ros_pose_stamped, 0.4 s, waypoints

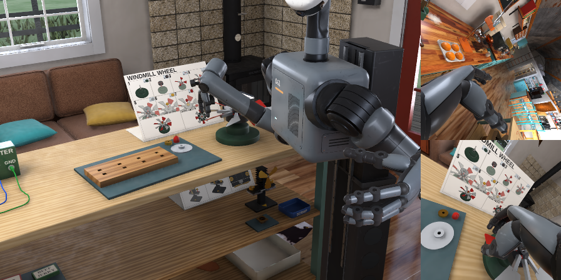R 219 -615 154, 0 0 -100, 2 -100 0, 39, tips 17 19 124, 26 74 124, 6 74 125, -13 40 67. L 235 530 408, 89 -45 -1, -42 -84 34, 96, tips 17 13 122, 29 -106 124, 6 -107 125, -18 -107 121. Base. Camera 623 1163 772, -21 -90 -38, -97 24 -3
right_pose: {position: {x: 0.2193, y: -0.6147, z: 0.1543}, orientation: {x: 1.000, y: 0.011, z: -0.002, w: 0.002}}
right_gripper: {position: 0.0386}
right_thumb: {thumb_x: 0.0169, thumb_y: 0.0190, thumb_z: 0.1237}
right_index: {index_x: 0.0260, index_y: 0.0741, index_z: 0.1245}
right_middle: {middle_x: 0.0056, middle_y: 0.0741, middle_z: 0.1248}
right_ring: {ring_x: -0.0131, ring_y: 0.0403, ring_z: 0.0666}
left_pose: {position: {x: 0.2355, y: 0.5295, z: 0.4082}, orientation: {x: 0.709, y: -0.043, z: 0.647, w: 0.279}}
left_gripper: {position: 0.0960}
left_thumb: {thumb_x: 0.0168, thumb_y: 0.0126, thumb_z: 0.1220}
left_index: {index_x: 0.0291, index_y: -0.1059, index_z: 0.1235}
left_middle: {middle_x: 0.0056, middle_y: -0.1069, middle_z: 0.1246}
left_ring: {ring_x: -0.0180, ring_y: -0.1070, ring_z: 0.1210}
base: {forward: 0.0000, left: 0.0000, turn_left: 0.000}

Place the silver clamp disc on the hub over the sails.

right_pose: {position: {x: 0.3195, y: -0.5977, z: 0.0914}, orientation: {x: 0.994, y: 0.107, z: 0.004, w: -0.003}}
right_gripper: {position: 0.0382}
right_thumb: {thumb_x: 0.0170, thumb_y: 0.0199, thumb_z: 0.1229}
right_index: {index_x: 0.0264, index_y: 0.0741, index_z: 0.1245}
right_middle: {middle_x: 0.0056, middle_y: 0.0741, middle_z: 0.1241}
right_ring: {ring_x: -0.0132, ring_y: 0.0404, ring_z: 0.0661}
left_pose: {position: {x: 0.2353, y: 0.5297, z: 0.4082}, orientation: {x: 0.708, y: -0.043, z: 0.647, w: 0.279}}
base: {forward: 0.0000, left: -0.0001, turn_left: 0.000}
